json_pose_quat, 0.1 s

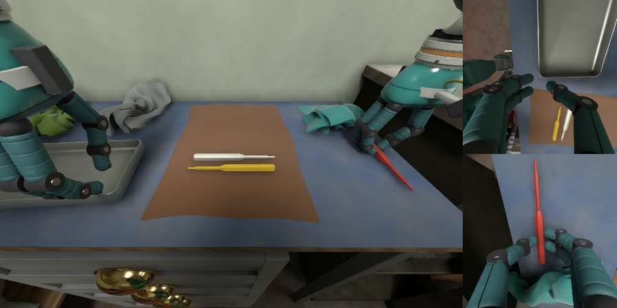R 446 -289 839, -1 0 -100, 3 100 0, 9, tips 0 -12 145, 12 13 147, -12 14 146. L 325 175 894, 1 0 -100, 100 0 1, 20, tips 0 19 146, 12 -18 147, -12 -18 147. Base. Head 0 43. Camera 191 0 1049, 73 0 -68, 0 -100 0
{"right": {"position": [0.446, -0.289, 0.839], "rotation": [0.003, -0.013, -1.000, 0.000], "gripper": 0.009, "thumb": [0.000, -0.012, 0.145], "index": [0.012, 0.013, 0.147], "middle": [-0.012, 0.014, 0.146]}, "left": {"position": [0.325, 0.175, 0.894], "rotation": [0.004, 0.706, 0.708, 0.000], "gripper": 0.020, "thumb": [0.000, 0.019, 0.146], "index": [0.012, -0.018, 0.147], "middle": [-0.012, -0.018, 0.147]}, "base": [0.000, 0.000, 0.000], "head": [0.003, 0.749]}

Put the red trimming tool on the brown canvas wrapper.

{"right": {"position": [0.446, -0.290, 0.847], "rotation": [0.002, -0.013, -1.000, 0.001], "gripper": 0.000, "thumb": [0.000, -0.003, 0.142], "index": [0.012, 0.005, 0.144], "middle": [-0.012, 0.007, 0.144]}, "left": {"gripper": 0.019, "index": [0.012, -0.019, 0.147], "middle": [-0.012, -0.019, 0.147]}}
